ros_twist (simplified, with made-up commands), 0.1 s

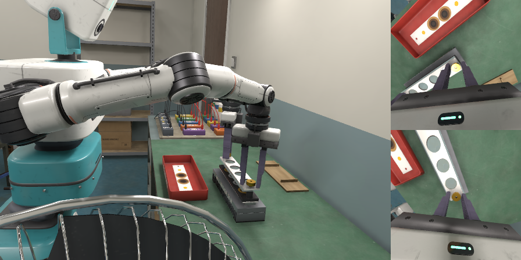R 579 -39 119, 0 0 -100, 88 -48 0, 35. L 569 205 119, 0 0 -100, 41 91 0, 35. Base. Camera 283 -799 483, 15 95 -26, 99 -14 5

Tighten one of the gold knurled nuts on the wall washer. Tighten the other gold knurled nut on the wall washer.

right_twist: {linear: {x: 0.004, y: 0.004, z: 0.002}, angular: {x: 0.00, y: 0.00, z: 1.00}}
right_gripper: {position: 0.035}
left_twist: {linear: {x: -0.001, y: 0.000, z: 0.004}, angular: {x: 0.00, y: 0.00, z: 1.00}}
left_gripper: {position: 0.035}
cmd_vel: {linear: {x: 0.000, y: 0.000}, angular: {z: 0.00}}
